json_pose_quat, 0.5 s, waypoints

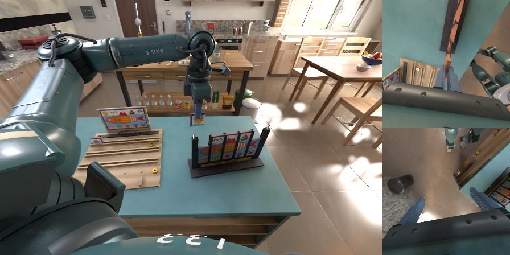R 320 -240 418, 0 0 -100, 0 100 0, 110. L 453 265 294, 0 1 -100, -71 -70 0, 7. Base. Head 34 40. Camera 100 47 584, 63 43 -64, 56 -83 0
{"right": {"position": [0.320, -0.240, 0.418], "rotation": [0.000, 0.000, 1.000, -0.001], "gripper": 0.110}, "left": {"position": [0.453, 0.265, 0.294], "rotation": [0.004, -0.923, 0.386, 0.003], "gripper": 0.007}, "base": [0.000, 0.000, 0.000], "head": [0.599, 0.700]}

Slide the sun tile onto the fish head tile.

{"left": {"position": [0.467, 0.241, 0.257], "rotation": [0.004, -0.924, 0.383, -0.001], "gripper": 0.000}, "head": [0.598, 0.700]}
